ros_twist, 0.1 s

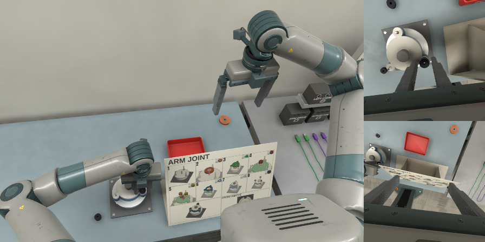R 487 -191 470, 0 0 -100, 0 -100 0, 128. L 445 114 113, 0 0 -100, -15 -99 0, 37. Base. Camera 59 170 1079, 54 -24 -80, -29 -95 9

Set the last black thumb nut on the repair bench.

right_twist: {linear: {x: -0.001, y: 0.003, z: 0.001}, angular: {x: 0.00, y: 0.00, z: 0.00}}
right_gripper: {position: 0.128}
left_twist: {linear: {x: 0.000, y: 0.000, z: 0.000}, angular: {x: 0.02, y: -0.02, z: -2.17}}
left_gripper: {position: 0.037}
cmd_vel: {linear: {x: 0.000, y: 0.000}, angular: {z: 0.00}}
